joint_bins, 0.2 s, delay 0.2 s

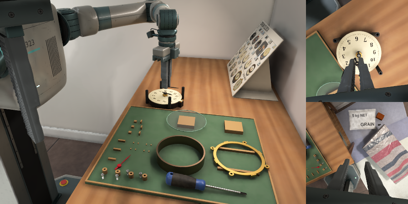R joints 150 72 -116 105 -64 115 -110, 429 -490 347, 0 1 -100, -57 -82 -1, 40. L joints 92 53 -87 127 -86 93 -128, 483 246 86, 0 0 -100, 38 93 0, 11. Torso joints 620. Base. Camera 626 -665 508, -19 86 -48, 98 21 0

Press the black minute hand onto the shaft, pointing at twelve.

128 128 128 128 128 128 128 80 127 129 128 127 130 130 105 0 128 128 128 128
